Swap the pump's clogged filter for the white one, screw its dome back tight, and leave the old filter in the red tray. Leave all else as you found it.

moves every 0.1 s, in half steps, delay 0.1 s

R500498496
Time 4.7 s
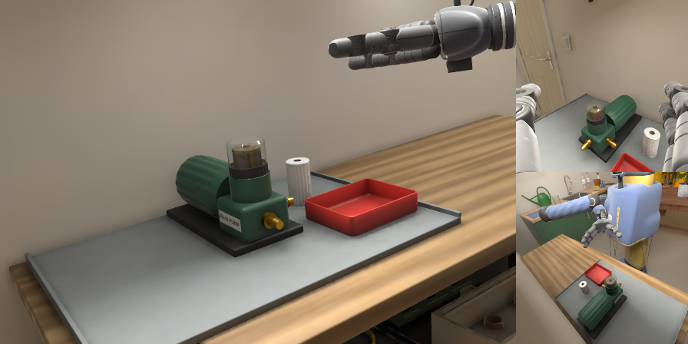C516 R531516447404507527528513595152t500408677i515590678m485590678e657506527

B500500504
B498501514
B497503528
B495504541
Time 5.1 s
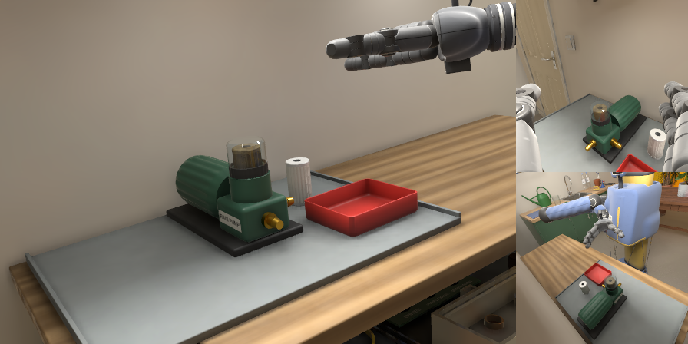C516 R528516443403507524525513596152t500408677i515590678m485590678e654506527

B494505552
B493505561
B492506568
B492507572
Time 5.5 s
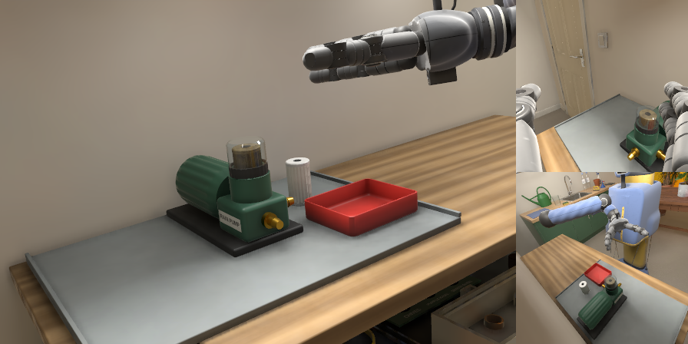C516 R515516416401507507508513599152t500408677i515590678m485590678e627506521

B492507573
B492506572
B492506565
B493505558
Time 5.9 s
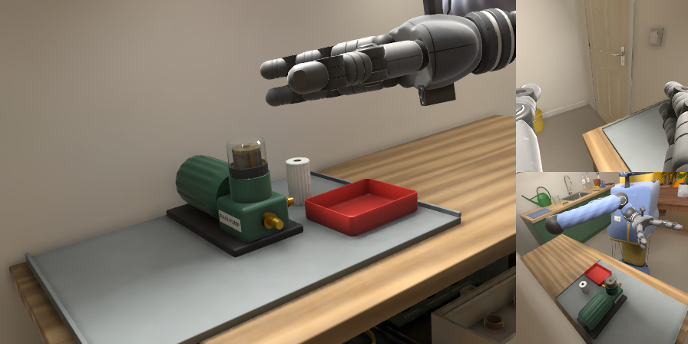C516 R505516379401507486487513598152t500408677i515590678m485590678e592506506

B494504548
B496503536
B498502522
B499501509
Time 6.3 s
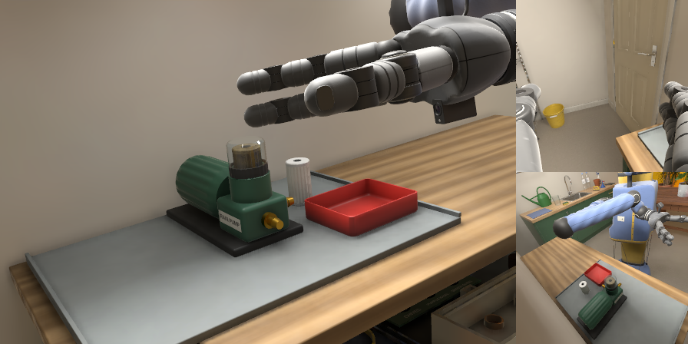C516 R503516356404507473474513596152t500408677i515590678m485590678e570506491

hold
hold
hold
hold
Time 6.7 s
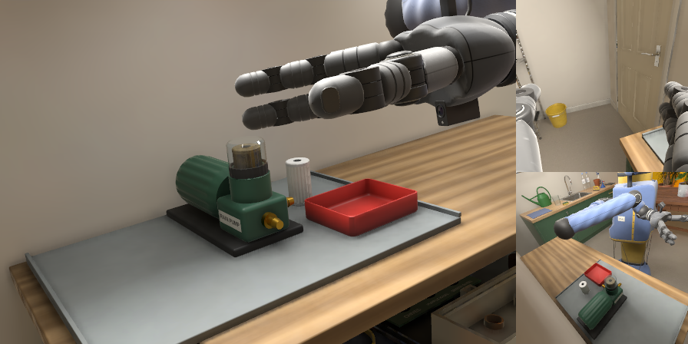C516 R503516355404507472473513595152t500408677i515590678m485590678e568506489

R502498503489504497500t500505500i500495500m500495500
R503500512477508493500t500512500i500488500m500488500e505450492
R503500517469510491500t500511500i500489500m500489500e508410483
R503500520466512490500t500510499i500490499m500490499e504410472
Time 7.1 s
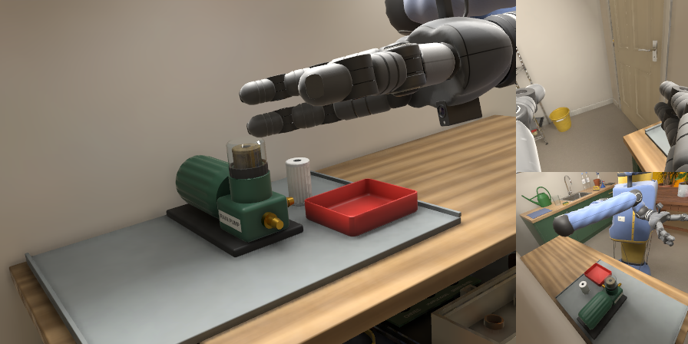C516 R503517357404507475477525594142t500417677i515581679m485581679e568501488

R501502521465514489500t500507499i500490499m500490499e500418465
R499502522464514487500t500506500i500489500m500489500e510394456
R499500524462516488500t500506500i500488500m500488500e523368453
R501498525462516488500t500507500i500487500m500487500e532368452
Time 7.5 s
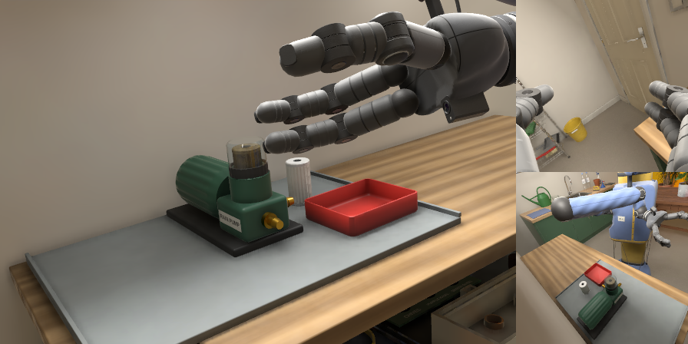C516 R503517363402508481488552584120t500426677i515569678m485569678e569481482

R502500527461516486500t500508500i500489500m500489500e538380455
R501500532452520483500t500508500i500495500m500495500e540396461
R502500537445522483500t500508500i500497500m500497500e537426480
R502502541439522481500t500509500i500498500m500498500e547434492
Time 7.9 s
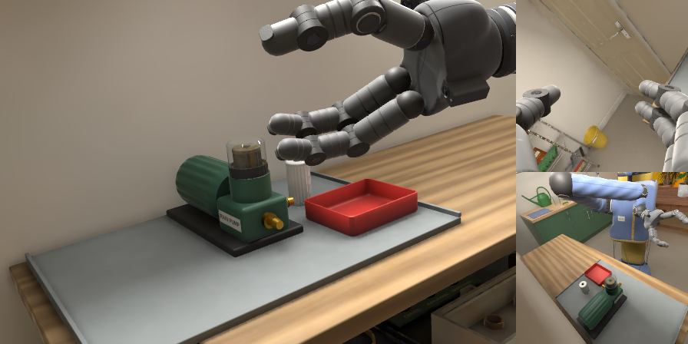C516 R504518370401513490504579562099t500435677i515557678m485557678e577456472

R502502546434524480500t500503500i500493500m500493500e568414496
R502500546431526479500t500501500i500499500m500499500e587400496
R503500547428528479500t500503500i500497500m500497500e596404499
R503500550424530479500t500503500i500502500m500502500e582448529
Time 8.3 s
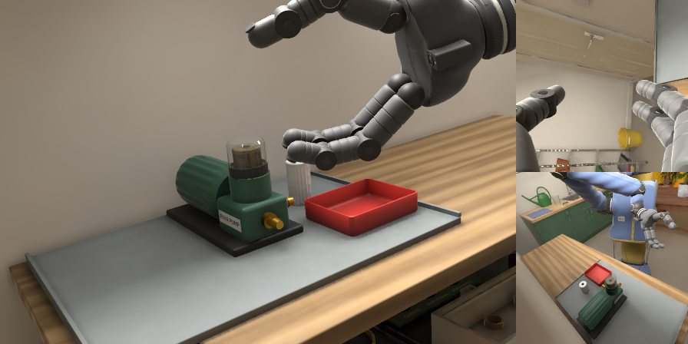C516 R504519381403523499523597512090t500440677i515554678m485554678e591437470

R503500555419534479500t500502500i500502500e555500562
R501504558418536482500e537526576
R499502559421538486500e535528572
R501502556422540487500e535528568
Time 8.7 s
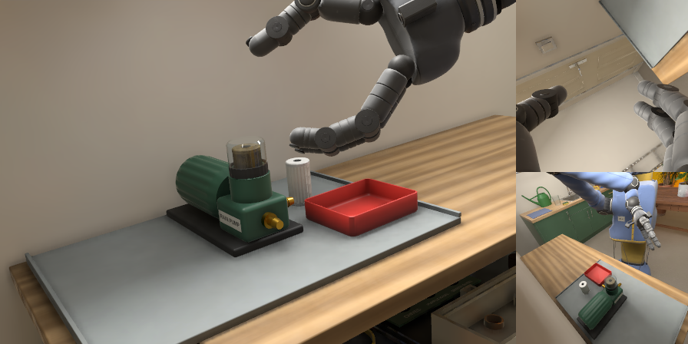C516 R504520394407537505530580448089t500443677i515555678m485555678e604431479

R503500555422542492500e532530563
R502500557421546495500e530530557
R501502558424548495500e529526548
R500502557425550497500
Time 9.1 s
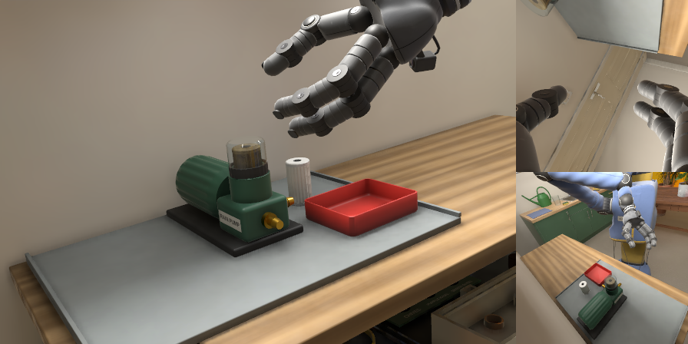C516 R505521408412547509507532406089t500443677i515555678m485555678e611437491

R501502556429554499500
R501502556429556499500
R500502554432558500500e526496515
R501502558433562499500e537472498
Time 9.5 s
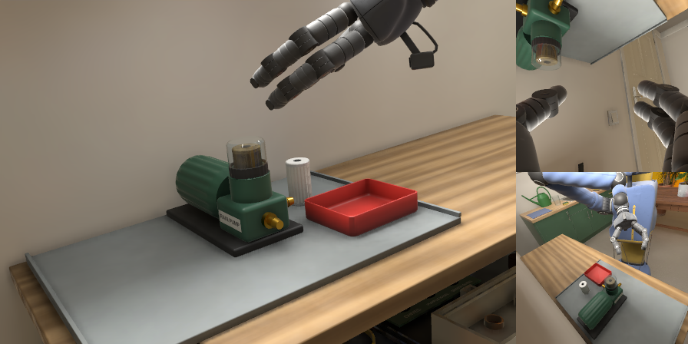C516 R505522421418555516468478408089t500443677i515555678m485555678e616441499

R502498553434562496500e534484505
R502500553434562496500e525510525
R500500557437558497500e521526534
R499500552441554496500
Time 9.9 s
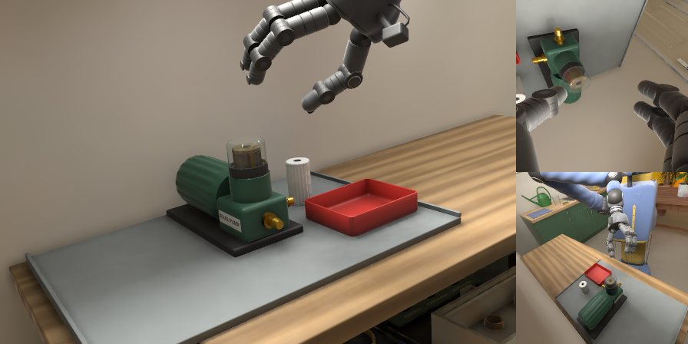C516 R506523434428566521433442454090t500443677i515555678m485555678e623438501

R501500544449548497500
R500500538456542497500
R498500532464536499500
R500500523471530499500e515522524
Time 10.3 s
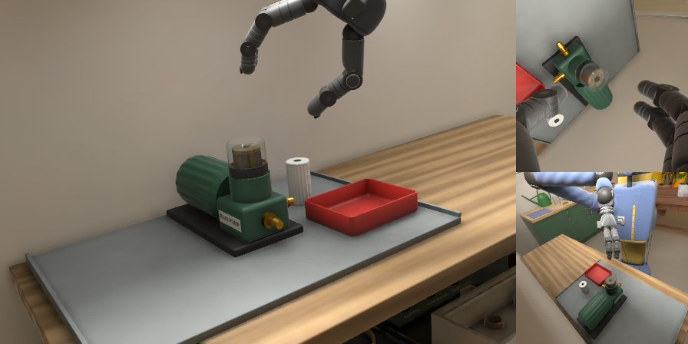C516 R506524444437576518424436504090t500443677i515555678m485555678e627445509

R502498518476524499500e514516519
R501498513483516499500
hold
hold
